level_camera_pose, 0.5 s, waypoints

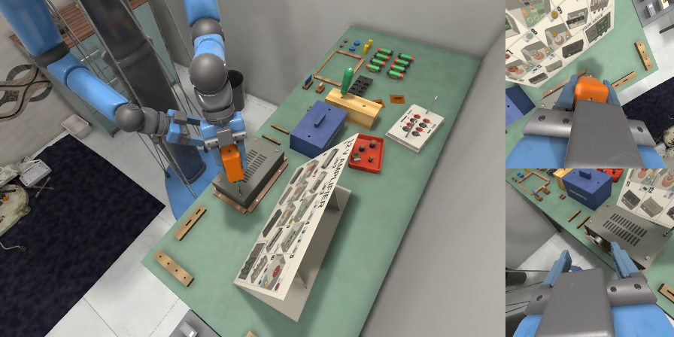R -207 623 555, 80 57 20, 24 0 -97, 76. L -99 533 364, 9 92 -38, -97 0 -23, 46. Base. Camera 780, -8 83 55, 100 9 0
R448656389580557520524500403076 L475633341509592462403500477046 B500500500

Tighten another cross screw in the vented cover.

R449656388580557520524500403076 L475635341509592462403500477037
